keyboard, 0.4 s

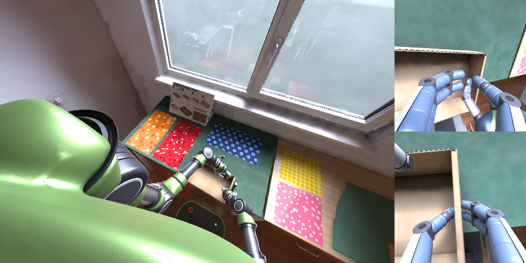R 219 973 173, 22 90 38, 88 -2 -48, 4, tips 0 -13 146, 12 8 146, -12 8 145. L 177 910 258, 32 93 -18, 81 -37 -46, 15, tips 0 31 146, 12 -1 142, -12 -1 142. Base. Camera 1010, 0 83 56, 100 0 0

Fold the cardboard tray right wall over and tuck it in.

R> x4 L> d51 r1 s22 k3 l5 x1
